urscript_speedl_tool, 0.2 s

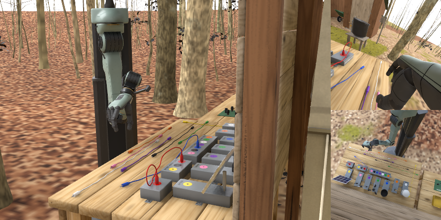R -202 443 1564, 7 97 -24, -59 -15 -79, 44, tips 20 13 145, 19 99 146, 8 52 89, -14 48 80. Base. Camera 625, 0 23 97, 100 2 0

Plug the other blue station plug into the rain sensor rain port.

speedl(in_tool([0.000, 0.000, 0.000, 0.00, 0.00, 0.00]), a=5)
rq_move(158)
set_thumb([0.000, 0.000, 0.000])
set_index([0.000, 0.000, 0.000])
set_middle([0.000, 0.000, 0.000])
set_ring([0.000, 0.000, 0.000])
set_base([0.000, 0.000, 0.21])
